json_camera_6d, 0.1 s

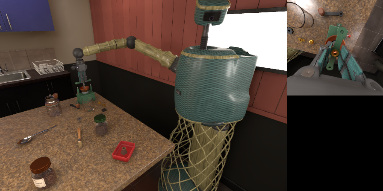R -534 -137 1356, 1 91 41, -66 -30 68, 29. Base. Camera 637, 0 -91 -41
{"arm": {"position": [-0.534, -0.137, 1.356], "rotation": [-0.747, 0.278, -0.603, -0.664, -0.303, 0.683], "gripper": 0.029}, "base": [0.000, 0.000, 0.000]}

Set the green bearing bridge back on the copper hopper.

{"arm": {"position": [-0.534, -0.130, 1.359], "rotation": [-0.748, 0.269, -0.607, -0.664, -0.309, 0.681], "gripper": 0.020}, "base": [0.000, 0.000, 0.001]}
